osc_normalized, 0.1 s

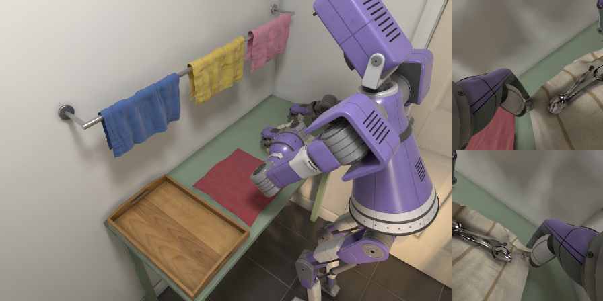R 437 -290 38, 25 0 -97, 97 -1 25, 0, tips 16 40 122, 17 55 123, 7 45 63, -10 43 56. L 439 -78 38, 25 0 -97, -97 1 -25, 0, tips 16 -40 123, 16 -55 124, 7 -45 63, -10 -44 56. Base. Camera -116 832 972, 49 -55 -68, -76 -65 -2

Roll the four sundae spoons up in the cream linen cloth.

[-0.013, 0.002, 0.006, -0.001, -0.048, 0.000, 1.00, 0.000, 0.000, 0.000, 0.000, 0.000, 0.000, 0.000, 0.000, 0.000, 0.000, 0.000, 0.000, -0.012, 0.001, 0.005, -0.001, -0.047, 0.000, 0.99, 0.000, 0.000, 0.000, 0.000, 0.000, 0.000, 0.000, 0.000, 0.000, 0.000, 0.000, 0.000, 0.000, 0.000, 0.000]
